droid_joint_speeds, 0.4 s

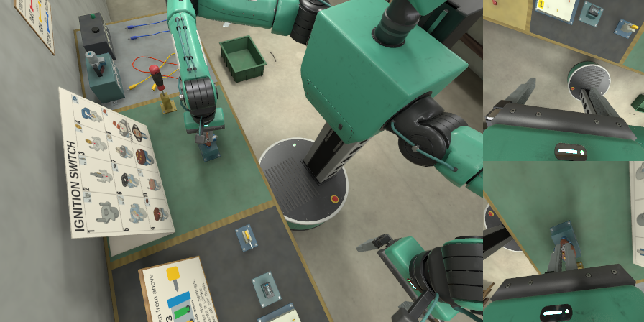R joints 97 37 -95 114 94 -87 5, 511 -120 97, 1 0 -100, 95 -32 1, 8. L joints 9 105 13 126 116 -99 39, 372 423 255, 0 0 -100, 0 -100 0, 110. Torso joints 580. Base. Camera 631 279 765, -24 -37 -90, -87 49 3

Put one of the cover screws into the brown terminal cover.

[0.00, 0.01, 0.00, 0.00, 0.00, 0.00, -0.01, 0.95, 0.00, 0.00, 0.00, 0.00, 0.00, 0.00, 0.00, 0.00, 0.000, 0.000, 0.000, 0.000]
